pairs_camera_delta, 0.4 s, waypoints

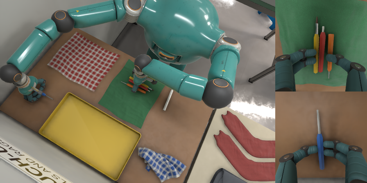R -497 7 883, -5 32 95, -46 83 -31, 11, tips 0 -15 129, 12 13 130, -12 13 130. L 6 -37 918, -7 33 94, -49 81 -32, 22, tips 0 20 129, 12 -19 130, -12 -19 130. Base. Camera 1669, 7 -32 -95

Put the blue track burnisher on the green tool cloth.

R: position x=+1 y=-5 z=-14 grip=-11 thumb thumb_x=+0 thumb_y=+3 thumb_z=-2 index index_x=+0 index_y=-2 index_z=-1 middle middle_x=+0 middle_y=-2 middle_z=-1 | L: position x=+1 y=-5 z=-15 thumb thumb_x=+0 thumb_y=+0 thumb_z=+0 index index_x=+0 index_y=+0 index_z=+0 middle middle_x=+0 middle_y=+0 middle_z=+0 | base forward=+0 left=+0 turn_left=+0.0
